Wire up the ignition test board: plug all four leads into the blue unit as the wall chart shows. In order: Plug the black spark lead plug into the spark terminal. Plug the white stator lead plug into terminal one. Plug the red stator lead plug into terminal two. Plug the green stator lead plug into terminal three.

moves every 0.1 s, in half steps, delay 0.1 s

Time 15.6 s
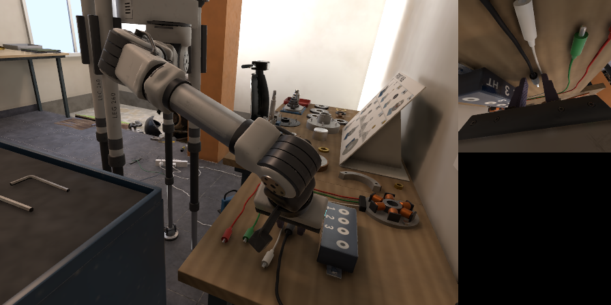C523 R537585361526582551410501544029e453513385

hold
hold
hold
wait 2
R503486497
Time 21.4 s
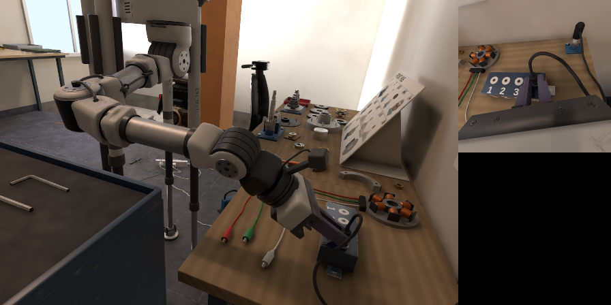C523 R553574342583555490488499401014e425540391

hold
hold
R501514501
R501506501
R501500501
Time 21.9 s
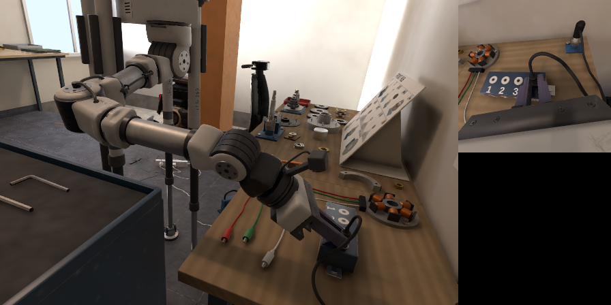C523 R553574342582556490488499401014e425540391

R501496501
R500494500
hold
hold
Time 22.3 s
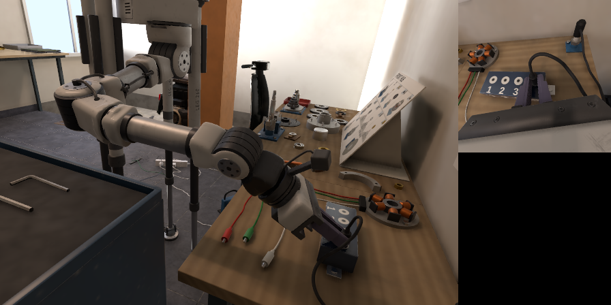C523 R553574342581557490488500401014e426538390

R500496500
R500500500500500500510
hold
hold
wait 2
